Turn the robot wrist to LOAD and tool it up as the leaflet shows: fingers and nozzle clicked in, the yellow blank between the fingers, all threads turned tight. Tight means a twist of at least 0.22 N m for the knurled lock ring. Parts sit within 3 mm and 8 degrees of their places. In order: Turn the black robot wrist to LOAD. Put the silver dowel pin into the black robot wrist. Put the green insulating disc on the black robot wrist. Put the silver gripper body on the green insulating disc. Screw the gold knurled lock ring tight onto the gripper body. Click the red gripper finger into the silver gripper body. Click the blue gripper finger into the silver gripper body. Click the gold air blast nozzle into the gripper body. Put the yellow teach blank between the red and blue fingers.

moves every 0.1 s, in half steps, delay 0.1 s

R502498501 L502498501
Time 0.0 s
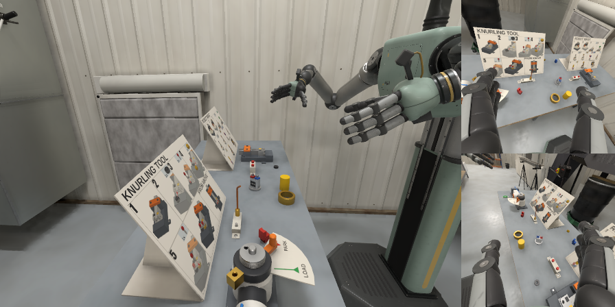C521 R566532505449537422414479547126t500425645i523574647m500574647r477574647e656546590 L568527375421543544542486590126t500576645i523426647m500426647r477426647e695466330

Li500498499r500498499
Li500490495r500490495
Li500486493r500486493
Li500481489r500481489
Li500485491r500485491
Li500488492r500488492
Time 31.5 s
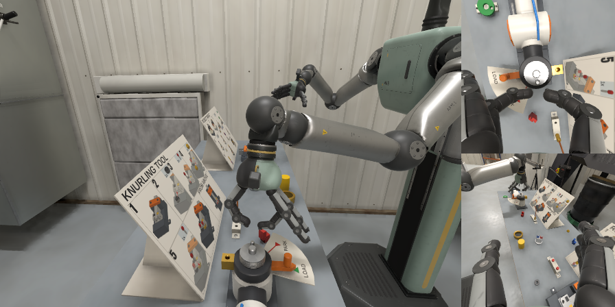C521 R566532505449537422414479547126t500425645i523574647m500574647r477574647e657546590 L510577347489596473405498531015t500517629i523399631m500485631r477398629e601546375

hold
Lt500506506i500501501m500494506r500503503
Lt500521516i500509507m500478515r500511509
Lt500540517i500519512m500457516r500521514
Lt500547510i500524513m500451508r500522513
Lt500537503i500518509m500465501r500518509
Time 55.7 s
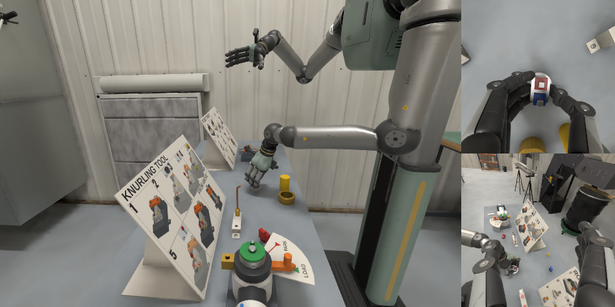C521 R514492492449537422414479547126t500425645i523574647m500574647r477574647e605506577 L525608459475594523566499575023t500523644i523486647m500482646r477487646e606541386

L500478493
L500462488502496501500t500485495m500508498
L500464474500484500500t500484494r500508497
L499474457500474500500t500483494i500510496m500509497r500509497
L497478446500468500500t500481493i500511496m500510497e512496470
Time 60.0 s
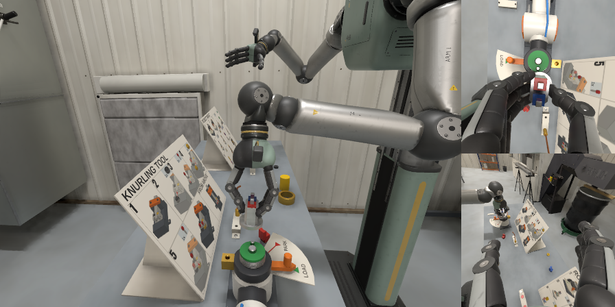C521 R514492492449537422414479547126t500425645i523574647m500574647r477574647e605506577 L511570354496594466401500511023t500523644i523486647m500482646r477487646e598530352

L503498502500498500500
hold
L503496499500500500500
hold
L500498488
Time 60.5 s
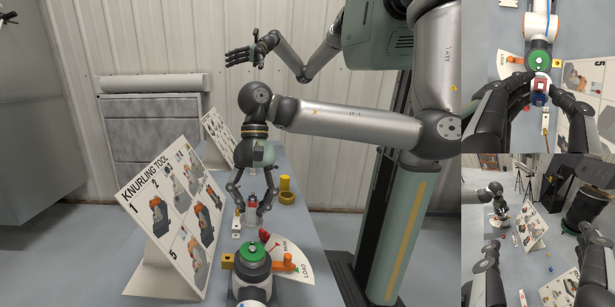C521 R514492492449537422414479547126t500425645i523574647m500574647r477574647e605506577 L511569354496594466401500510023t500522644i523486647m500482646r477487646e598530352

L500502467504498498500
L501506451507498497500
L500508445507498497500
L500508455504498498500
L501510469
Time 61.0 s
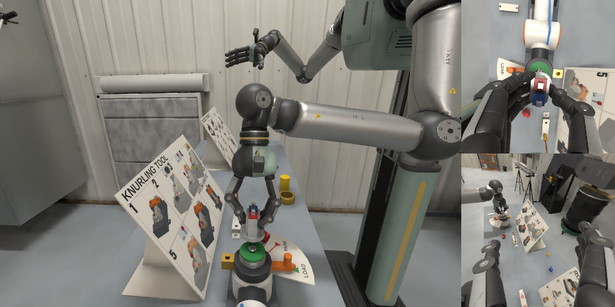C521 R514492492449537422414479547126t500425645i523574647m500574647r477574647e605506577 L511572343499596471400502509023t500523644i523486647m500482646r477487646e598532355

L503514485
L502516497
L503514499
hold
hold
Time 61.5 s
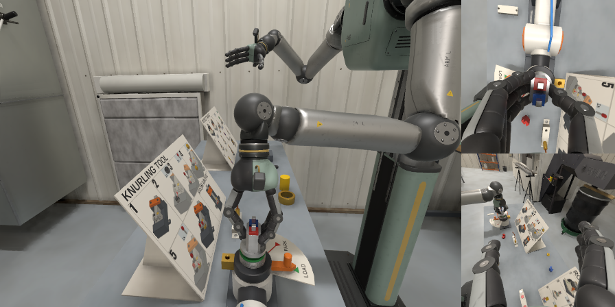C521 R514492492449537422414479547126t500425645i523574647m500574647r477574647e605506577 L511576341499596470400502509023t500523644i523486647m500482646r477487646e598533357

hold
L503502499
L503506499
L503506499
hold
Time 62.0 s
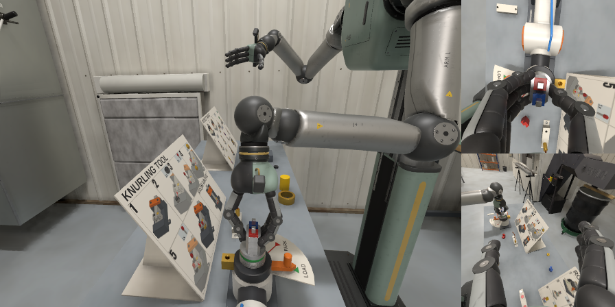C521 R514492492449537422414479547126t500425645i523574647m500574647r477574647e605506577 L510577341499595470400502509023t500523644i523487646m500483646r477487646e598533357

hold
Lt500490497i500505498m500506498r500505498
L501498498t500499500i500500501m500500501r500500501
Lt500501500i500499500m500499500r500499500
Lr500499500
Lt500500499i500499499m500499499r500499499
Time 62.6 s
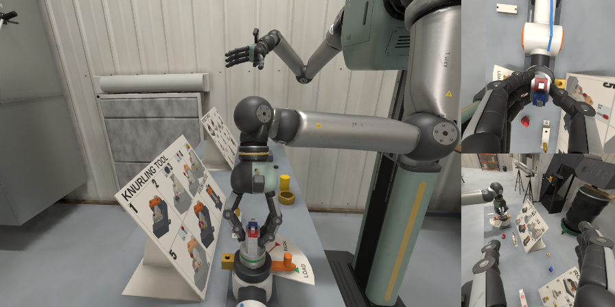C521 R514492492449537422414479547126t500425645i523574647m500574647r477574647e605506577 L510577340499595470400502509027t500525645i523485647m500481646r477486646e598533357

Lt500501500r500499500
Lt500504500i500494500m500495500r500494500
Lt500508500i500489500m500493500r500487500
Lt500507500i500489500m500494501r500487500
Lt500503500i500493500r500492500
Lt500499500r500498500
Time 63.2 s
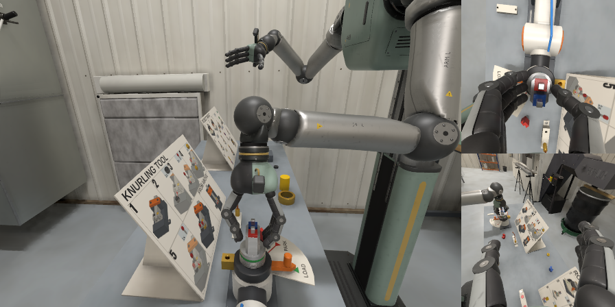C521 R514492492449537422414479547126t500425645i523574647m500574647r477574647e605506577 L510577340499595470400502509040t500532645i523474647m500474647r477473646e598533357

Lm500499500
Lt500497500
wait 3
L503478507
L503456514
L502450516
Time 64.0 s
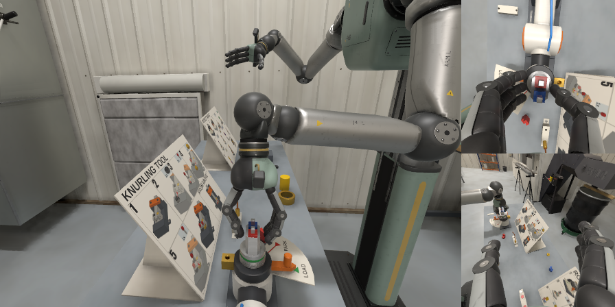C521 R514492492449537422414479547126t500425645i523574647m500574647r477574647e605506577 L511571342499595470400502509038t500529645i523473647m500473647r477473646e598532355

L503454514
L502472508
hold
hold
L503498499
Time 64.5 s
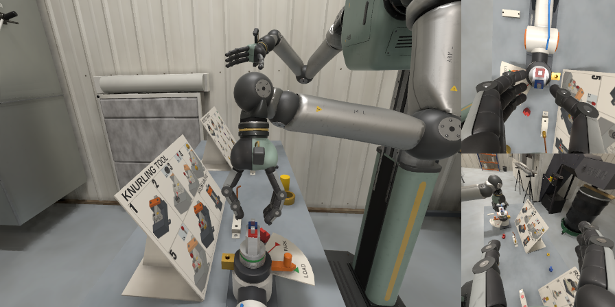C521 R514492492449537422414479547126t500425645i523574647m500574647r477574647e605506577 L510566344499595470400502509038t500529645i523473647m500473647r477473646e596530353

B501499500
B503492500
B508479500
B513465500
L497494515500500500500 B517454500
B519448499
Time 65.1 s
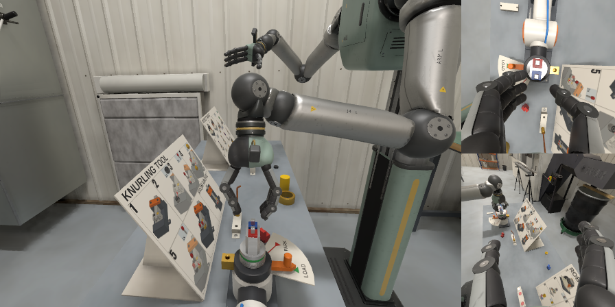C521 R511492505449537422414479547126t500425645i523574647m500574647r477574647e602506591 L507566357499596471400502509038t500529645i523473647m500473647r477473646e592530368

B518450499
B516455500
B513465500
B508479500
hold
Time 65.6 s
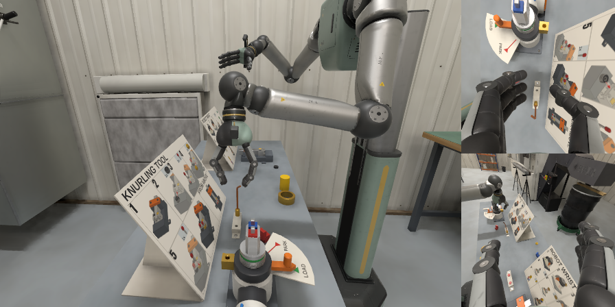C521 R505493530449536422414480547126t500425645i523574647m500574647r477574647e596506614 L501565382499596470400502509038t500529645i523473647m500473647r477473646e587531390

L504502491
hold
hold
hold
hold
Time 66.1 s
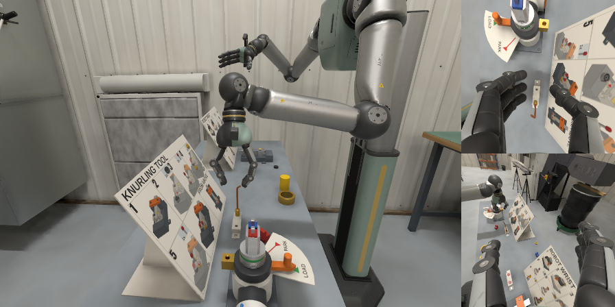C521 R506492528449537422414479547126t500425645i523574647m500574647r477574647e596506614 L501566380499596471400502509038t500529645i523473647m500473647r477473646e587531390

hold
hold
hold
hold
L517506518497508501500t500502500i500497500m500497500r500497500
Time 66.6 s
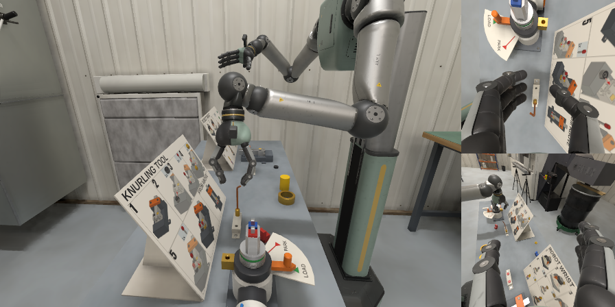C521 R505492529449537422414479547126t500425645i523574647m500574647r477574647e596506614 L501566381499596471400502509038t500529645i523473647m500473647r477473646e587531390

L533516541497518501500t500506500i500494500m500494500r500494500
L548522555496526502500t500509500i500491500m500491500r500491500
L558528566494530501500t500511500i500489500m500489500r500489500
L561532568494530501500t500512500i500488500m500488500r500488500
L561536568499530502500t500513500i500488500m500488500r500488500
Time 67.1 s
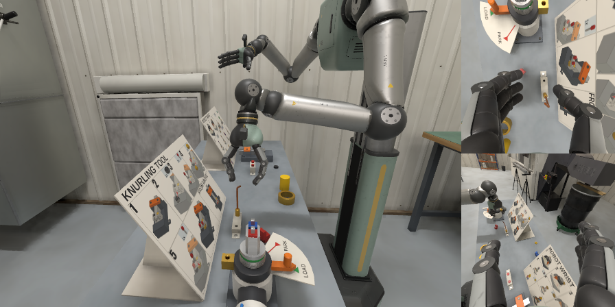C521 R506492529449537422414479547126t500425645i523574647m500574647r477574647e596506614 L514572396491594468405502532061t500540645i523461647m500461647r477461647e602531387

L562538566503530499500t500513500i500489500m500488500r500489500
L561538563504528498500t500513500i500489500m500488500r500489500
L561542563507528497500t500510500i500491500r500491500
L563544562509526497500
L564544560512526493500
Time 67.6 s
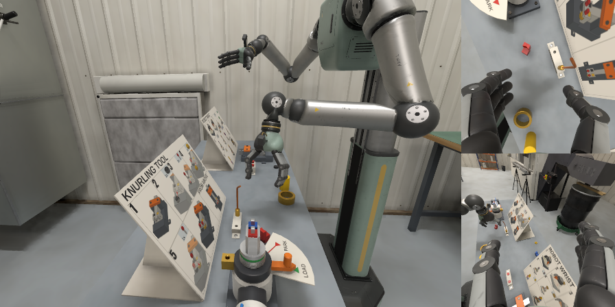C521 R505492529449537422414479547126t500425645i523574647m500574647r477574647e596506614 L529583412485595474416501554091t500555645i523447647m500447647r477447647e619530388

L561544556514524490500
L562546554516524486500
L558544550517522485500
L556544546518520483500
L549538539516518486500
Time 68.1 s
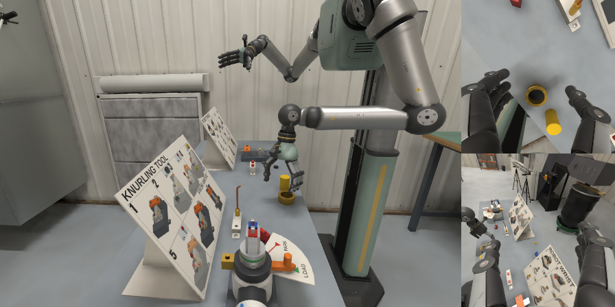C521 R505492529449537422414479547126t500425645i523574647m500574647r477574647e596506614 L546595427493599492430501572093t500556645i523445647m500446647r477445647e636533411

L537528528512514489500
L524518518507510493500
L513510509
L506504502501502498500
hold
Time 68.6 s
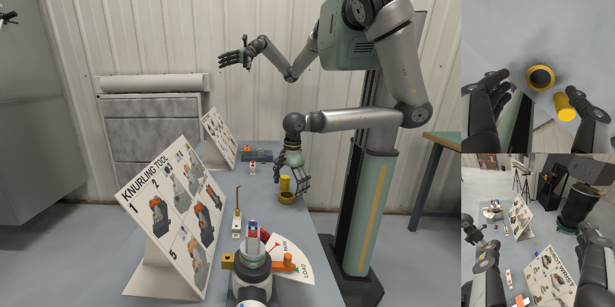C521 R505492529449537422414479547126t500425645i523574647m500574647r477574647e596506614 L553601434500600500438500578093t500556645i523445647m500446647r477445647e641533421

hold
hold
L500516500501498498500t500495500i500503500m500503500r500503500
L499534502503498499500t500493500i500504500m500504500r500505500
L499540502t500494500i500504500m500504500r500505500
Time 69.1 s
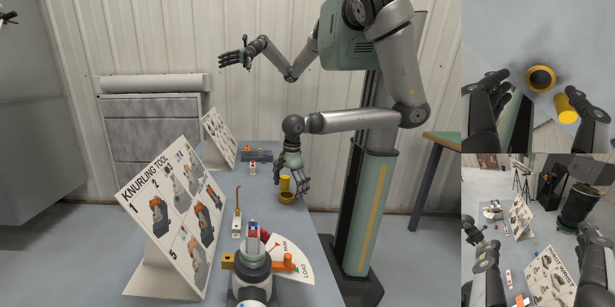C521 R505492529449537422414479547126t500425645i523574647m500574647r477574647e596506614 L553605434501600501437499578088t500553645i523447647m500448647r477448647e640534426

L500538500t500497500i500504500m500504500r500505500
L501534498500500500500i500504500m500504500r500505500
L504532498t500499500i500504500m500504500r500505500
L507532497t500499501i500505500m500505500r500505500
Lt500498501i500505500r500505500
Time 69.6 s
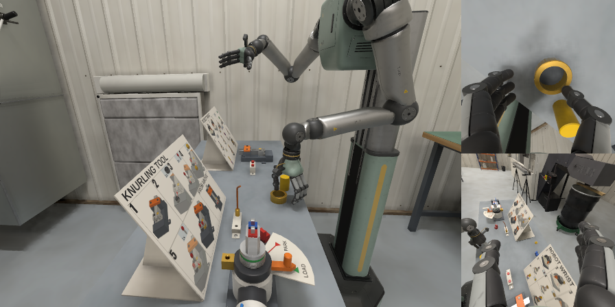C521 R506492530449536422414479547126t500425645i523574647m500574647r477574647e596506614 L552609435497600504438495578078t500550643i523453647m500454647r477455647e640533436

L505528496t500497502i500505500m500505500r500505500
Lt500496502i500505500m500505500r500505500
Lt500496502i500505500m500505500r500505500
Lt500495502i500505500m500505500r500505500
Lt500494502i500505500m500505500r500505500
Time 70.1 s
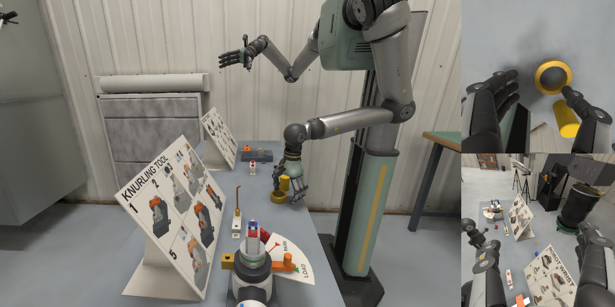C521 R506492529449536422414479547126t500425645i523574647m500574647r477574647e596506614 L552610435496600505438494578071t500549643i523460647m500461647r477462647e641533438

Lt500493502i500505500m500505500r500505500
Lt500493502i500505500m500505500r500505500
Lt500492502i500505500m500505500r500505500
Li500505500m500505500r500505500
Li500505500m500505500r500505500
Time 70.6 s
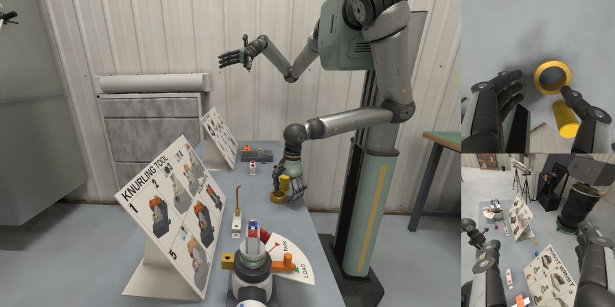C521 R506492529449536422414479547126t500425645i523574647m500574647r477574647e596506614 L552610435496600505438494578061t500547643i523468647m500468647r477470647e641533438

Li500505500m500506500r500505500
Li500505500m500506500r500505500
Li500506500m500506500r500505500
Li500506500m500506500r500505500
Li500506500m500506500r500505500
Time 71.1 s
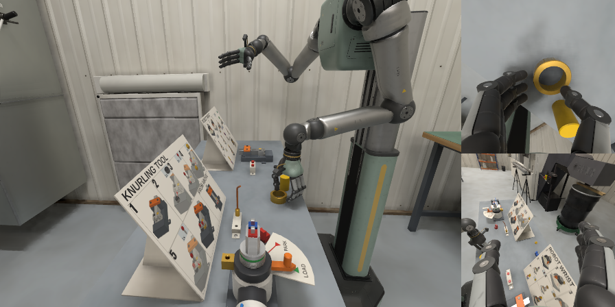C521 R506492529449536422414479547126t500425645i523574647m500574647r477574647e596506614 L552610435496600505438494578053t500547643i523475647m500476647r477476647e641533438

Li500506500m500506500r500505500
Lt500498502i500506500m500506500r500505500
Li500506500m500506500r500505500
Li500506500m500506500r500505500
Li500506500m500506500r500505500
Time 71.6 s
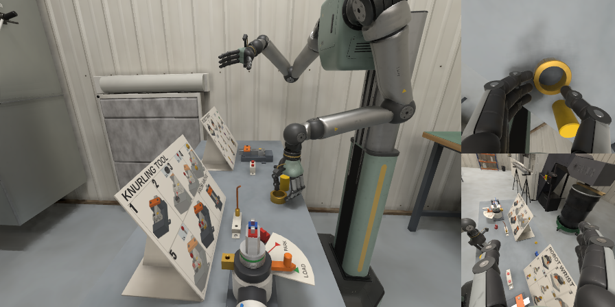C521 R506492529449536422414479547126t500425645i523574647m500574647r477574647e596506614 L552610435496600505438494578045t500548643i523484647m500485647r477484647e641533438

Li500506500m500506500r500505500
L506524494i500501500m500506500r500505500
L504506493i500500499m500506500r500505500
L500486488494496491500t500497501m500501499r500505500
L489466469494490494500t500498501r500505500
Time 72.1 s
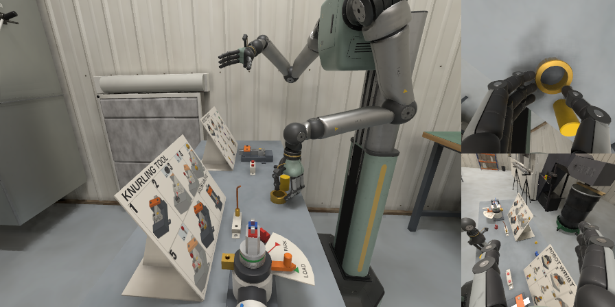C521 R505492529449537422414480547126t500425645i523574647m500574647r477574647e596506614 L552607433499600503436497576039t500548645i523486647m500492647r477492647e640534434

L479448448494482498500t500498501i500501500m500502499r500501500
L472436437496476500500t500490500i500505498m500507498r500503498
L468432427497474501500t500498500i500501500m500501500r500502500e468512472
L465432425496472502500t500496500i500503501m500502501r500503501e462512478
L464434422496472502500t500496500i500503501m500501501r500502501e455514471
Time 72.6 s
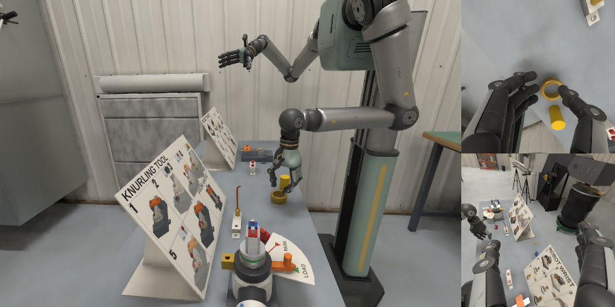C521 R505492529449537422414479547126t500425645i523574647m500574647r477574647e596506614 L543590415498600499420499559031t500543645i523489647m500495647r477495647e633537425

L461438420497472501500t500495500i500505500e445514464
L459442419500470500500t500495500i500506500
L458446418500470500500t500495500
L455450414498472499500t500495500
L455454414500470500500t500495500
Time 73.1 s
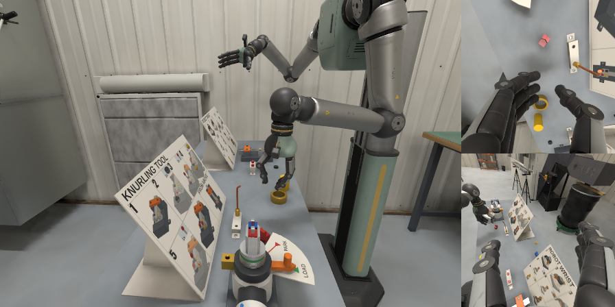C521 R505492529449537422414479547126t500425645i523574647m500574647r477574647e596506614 L532576394498600498407499538023t500537645i523495647m500496647r477496647e615540416

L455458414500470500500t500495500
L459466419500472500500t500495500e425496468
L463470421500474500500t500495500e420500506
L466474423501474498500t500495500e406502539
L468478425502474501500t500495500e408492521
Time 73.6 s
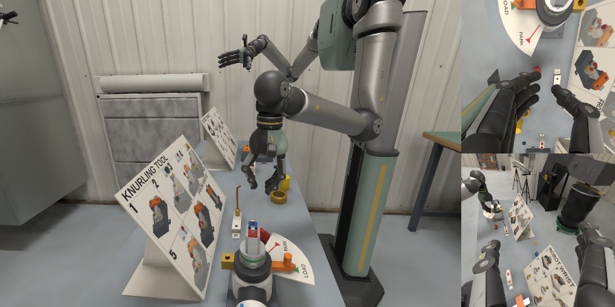C521 R505492529449537422414479547126t500425645i523574647m500574647r477574647e596506614 L519566370500600499400500509016t500530645i523496647m500496647r477496647e593540414

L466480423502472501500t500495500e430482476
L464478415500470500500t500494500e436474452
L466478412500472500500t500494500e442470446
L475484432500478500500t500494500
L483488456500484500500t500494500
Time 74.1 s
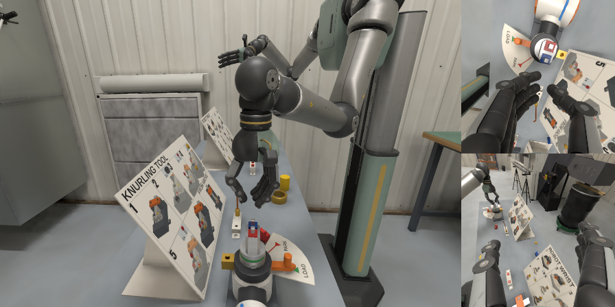C521 R505492529449537422414479547126t500425645i523574647m500574647r477574647e596506614 L510562351501600500401501486009t500522645i523496647m500496647r477496647e576533404

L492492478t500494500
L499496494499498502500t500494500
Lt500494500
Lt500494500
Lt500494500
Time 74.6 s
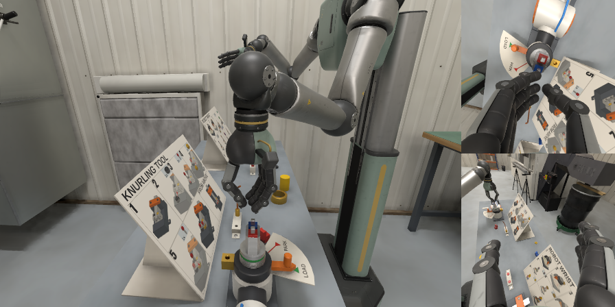C521 R505492529449537422414479547126t500425645i523574647m500574647r477574647e596506614 L509561348500600500402500482000t500513645i523496647m500496647r477496647e574532402

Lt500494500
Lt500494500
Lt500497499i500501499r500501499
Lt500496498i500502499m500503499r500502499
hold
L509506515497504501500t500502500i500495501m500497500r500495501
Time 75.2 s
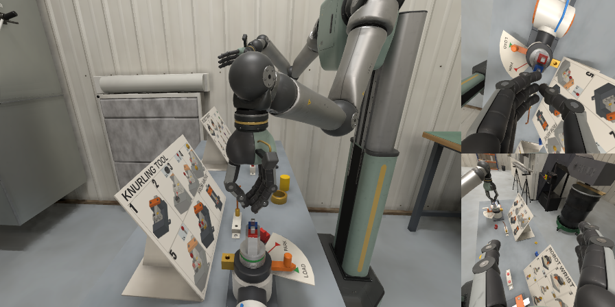C521 R505492529449537422414479547126t500425645i523574647m500574647r477574647e596506614 L509561348500600500402500483000t500509645i523497646m500495647r477497646e574532402

L518516538496510500500t500522503i500477504m500477503r500474504
L529526562493518500500t500535502i500455501m500462501r500458502
L536532578490522501500t500538500i500462500m500461499r500457499
L539538587490524501500t500532497m500474498
L541540588490526501500t500520497i500484497m500483497r500484497e578522553
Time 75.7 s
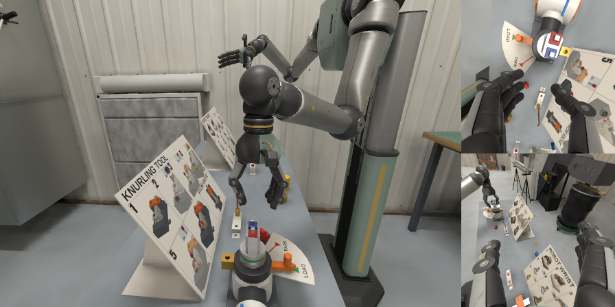C521 R505492529449537422414479547126t500425645i523574647m500574647r477574647e596506614 L515568362499600494400499497067t500542647i523457649m500458649r477456649e590539413

L541542591493526500500i500490498e581516552
L538540589494524501500e579510544
L538542589497524501500
L538542589500524500500m500499500
L538542589500524500500
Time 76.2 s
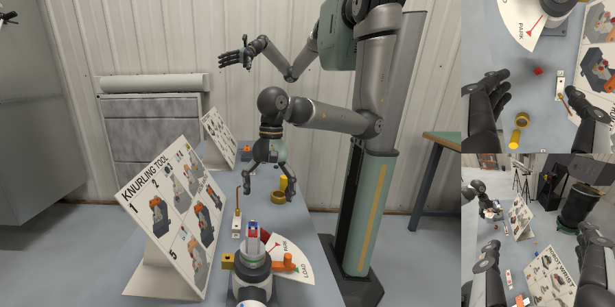C521 R505492529449537422414479547126t500425645i523574647m500574647r477574647e596506614 L526579387497599488402499521093t500556645i523446646m500446646r477445647e613541424

L537540586503524499500
L537542586504524498500
L535540587506522499500
L536540585507522497500
L538542589509522494500
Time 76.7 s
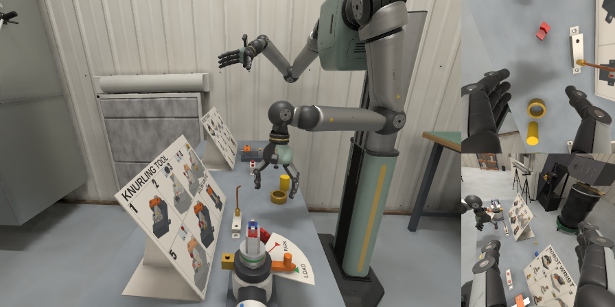C521 R505492529449537422414479547126t500425645i523574647m500574647r477574647e596506614 L537591414496600492410500544094t500556645i523446646m500445646r477445646e629538426

L535540582509520494500
L533536578510518495500
L527528565508516495500
L520520546505512496500
L512514526504508498500
